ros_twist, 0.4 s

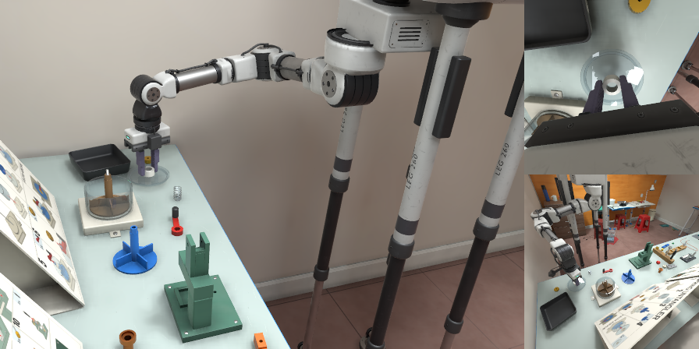R 646 -278 43, 1 0 -100, -94 -35 -1, 29. Base. Camera 870 985 743, -36 -80 -48, -93 36 8

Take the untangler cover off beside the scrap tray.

twist: {linear: {x: -0.001, y: -0.002, z: -0.038}, angular: {x: 0.00, y: 0.00, z: 0.00}}
gripper: {position: 0.000}
cmd_vel: {linear: {x: 0.000, y: 0.000}, angular: {z: 0.000}}
